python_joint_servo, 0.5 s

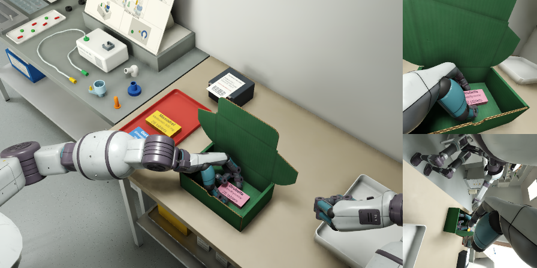R joints 103 46 -33 69 121 -107 -130, 820 -332 212, 43 64 -64, -83 56 0, 15, tips 22 33 153, 23 83 154, 9 54 93. L joints 87 33 -54 109 43 -59 78, 788 -67 22, 1 -67 -74, -100 -1 -1, 29, tips 23 -24 153, 22 -92 154, 9 -54 91. Torso joints 278. Base. Camera 223 -467 1083, 48 44 -76, 67 -74 0
right.servo_j([1.802, 0.798, -0.577, 1.203, 2.112, -1.874, -2.266])
right.gripper.move(0.015)
right.move_thumb(0.022, 0.033, 0.153)
right.move_index(0.023, 0.083, 0.154)
right.move_middle(0.009, 0.054, 0.093)
left.servo_j([1.522, 0.576, -0.947, 1.901, 0.758, -1.026, 1.359])
left.gripper.move(0.029)
left.move_thumb(0.023, -0.024, 0.153)
left.move_index(0.022, -0.092, 0.154)
left.move_middle(0.009, -0.054, 0.091)
torso.move(0.278)
base.move(0.000, 0.000, 0.000)

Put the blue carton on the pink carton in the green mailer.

right.servo_j([1.800, 0.798, -0.578, 1.200, 2.111, -1.874, -2.269])
right.move_thumb(0.022, 0.032, 0.153)
left.servo_j([1.599, 0.625, -0.900, 1.941, 0.870, -1.095, 1.344])
left.gripper.move(0.033)
left.move_thumb(0.021, -0.021, 0.154)
left.move_index(0.021, -0.094, 0.155)
left.move_middle(0.009, -0.054, 0.092)
torso.move(0.279)
